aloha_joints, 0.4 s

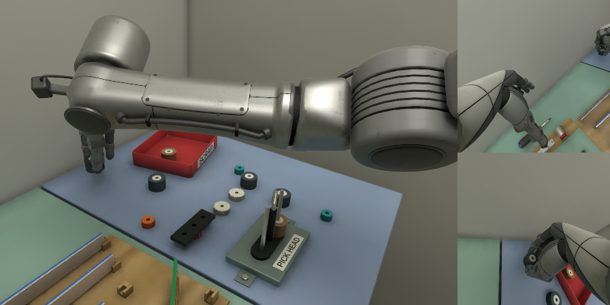R joints 47 17 -39 62 11 -68 66, 818 -167 909, 5 9 -100, 92 -39 1, 25, tips 15 29 134, 25 71 136, 6 71 135, -11 65 131. L joints 42 38 -34 119 31 -100 55, 649 185 1100, 0 0 -100, -100 0 0, 104, tips 9 10 133, 25 -112 135, 6 -113 135, -11 -113 131. Torso joints 841. Base. Camera 302 77 1220, 58 -67 -48, -74 -67 5
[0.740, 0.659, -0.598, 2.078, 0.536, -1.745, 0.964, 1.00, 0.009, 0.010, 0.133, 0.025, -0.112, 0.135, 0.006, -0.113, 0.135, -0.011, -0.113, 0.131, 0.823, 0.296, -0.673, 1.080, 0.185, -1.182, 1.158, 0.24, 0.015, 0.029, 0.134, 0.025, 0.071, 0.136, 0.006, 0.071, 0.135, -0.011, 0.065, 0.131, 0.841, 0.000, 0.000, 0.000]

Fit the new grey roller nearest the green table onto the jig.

[0.738, 0.658, -0.601, 2.075, 0.532, -1.742, 0.964, 1.00, 0.009, 0.010, 0.133, 0.025, -0.112, 0.135, 0.007, -0.113, 0.135, -0.011, -0.113, 0.131, 0.622, 0.500, -0.626, 1.613, 0.342, -1.300, 0.917, 0.09, 0.016, 0.040, 0.132, 0.024, 0.063, 0.134, 0.006, 0.068, 0.134, -0.011, 0.066, 0.131, 0.843, 0.000, 0.000, 0.000]
